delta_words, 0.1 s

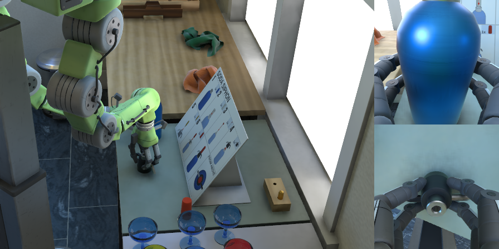R -83 1220 1466, 0 100 0, 66 0 -75, 27, tips 19 -21 145, 18 22 146, -18 21 146, -18 -22 146. L -76 1170 1661, 99 9 11, 11 0 -99, 84, tips 18 51 147, 18 -49 146, -18 -50 146, -18 51 146. Base. Camera 1997, 3 58 81, 100 -5 0

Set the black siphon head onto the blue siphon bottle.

R up 29 away 3 ccw 3 close 14t499517492i500471486m500471486r500530486 L right 0 tipaway 0 close 15t500479499i500536494m500537494r500460494 B500500500
